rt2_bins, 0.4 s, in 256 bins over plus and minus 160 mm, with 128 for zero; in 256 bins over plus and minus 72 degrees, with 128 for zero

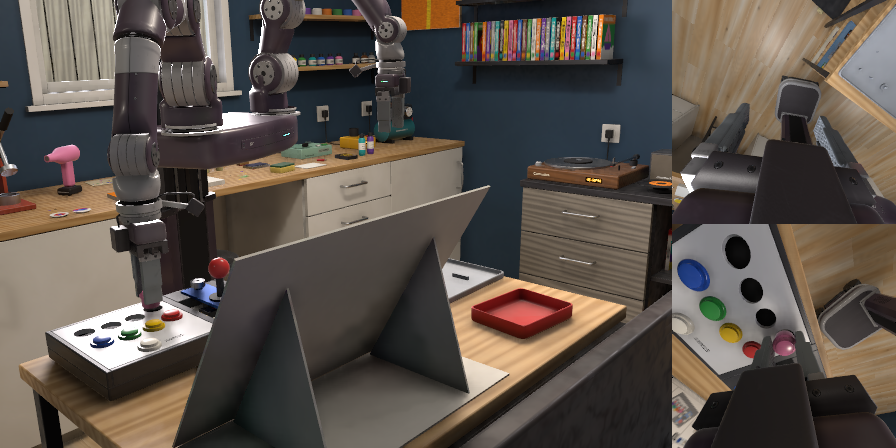R 208 -555 896, 1 0 -100, -83 56 -1, 32. L 379 189 1087, 0 0 -100, 0 -100 0, 94. Base. Camera 886 -1358 1263, -38 89 -25, 92 39 -3

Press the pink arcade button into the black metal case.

0 129 129 128 128 128 128 255 128 128 128 128 128 128 0 128 128 128
